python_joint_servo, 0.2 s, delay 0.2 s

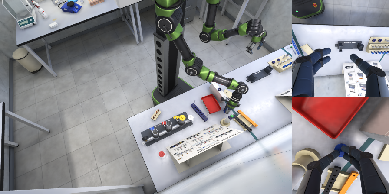R joints -23 25 59 -40 -87 -83, 590 -82 30, 0 0 -100, -34 94 0, 6, tips 0 -12 146, 12 11 147, -12 13 147. L joints 5 -3 135 -38 -98 -129, 447 325 271, 19 5 -98, 34 93 12, 48, tips 0 33 145, 12 -32 147, -12 -32 146. Torso joints 716. Base. Camera 626 -796 1218, -42 25 -87, 66 74 -10
right.servo_j([-0.400, 0.429, 1.024, -0.696, -1.514, -1.454])
right.gripper.move(0.006)
right.move_thumb(0.000, -0.012, 0.146)
right.move_index(0.012, 0.011, 0.147)
right.move_middle(-0.012, 0.013, 0.147)
left.servo_j([0.084, -0.053, 2.356, -0.659, -1.704, -2.255])
left.gripper.move(0.048)
left.move_thumb(0.000, 0.033, 0.145)
left.move_index(0.012, -0.032, 0.147)
left.move_middle(-0.012, -0.032, 0.146)
torso.move(0.716)
base.move(0.000, 0.000, 0.000)

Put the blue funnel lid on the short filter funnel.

right.servo_j([-0.392, 0.401, 1.153, -0.694, -1.598, -1.512])
right.gripper.move(0.000)
right.move_thumb(0.000, -0.004, 0.143)
right.move_index(0.012, 0.005, 0.145)
right.move_middle(-0.012, 0.009, 0.145)
left.move_thumb(0.000, 0.034, 0.145)
left.move_middle(-0.012, -0.033, 0.146)
